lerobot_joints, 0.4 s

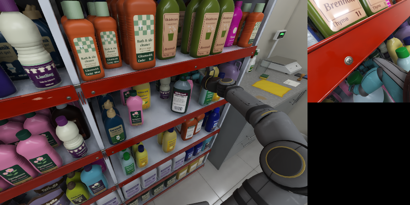R joints -96 -34 -104 88 44 26 4, 608 -107 1284, 54 82 -19, 83 -56 -5, 31, tips 12 16 104, 19 59 105, 5 61 105. Torso joints 585. Base. Head -9 37. Camera 27 144 1572, 79 -13 -60, -16 -99 0
{"j1.pos": -95.9, "j2.pos": -34.2, "j3.pos": -103.6, "j4.pos": 87.9, "j5.pos": 44.1, "j6.pos": 25.6, "j7.pos": 4.4, "grip.pos": 39, "thumb_x.pos": 12.1, "thumb_y.pos": 16.2, "thumb_z.pos": 104.5, "index_x.pos": 19.1, "index_y.pos": 59.0, "index_z.pos": 105.4, "middle_x.pos": 4.7, "middle_y.pos": 61.5, "middle_z.pos": 105.2, "t1.pos": 584.5, "forward.pos": 0.0, "left.pos": 0.0, "turn_left.pos": 0.0, "pan.pos": -9.1, "tilt.pos": 36.6}

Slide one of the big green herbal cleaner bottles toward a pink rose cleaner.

{"j1.pos": -95.1, "j2.pos": -35.0, "j3.pos": -102.8, "j4.pos": 88.8, "j5.pos": 44.3, "j6.pos": 25.1, "j7.pos": 3.3, "grip.pos": 21, "thumb_x.pos": 19.0, "thumb_y.pos": 49.3, "thumb_z.pos": 92.4, "index_x.pos": 17.9, "index_y.pos": 43.3, "index_z.pos": 100.5, "middle_x.pos": 4.6, "middle_y.pos": 43.7, "middle_z.pos": 98.4, "t1.pos": 584.9, "forward.pos": 0.1, "left.pos": 0.0, "turn_left.pos": 0.0, "pan.pos": -9.0, "tilt.pos": 36.6}
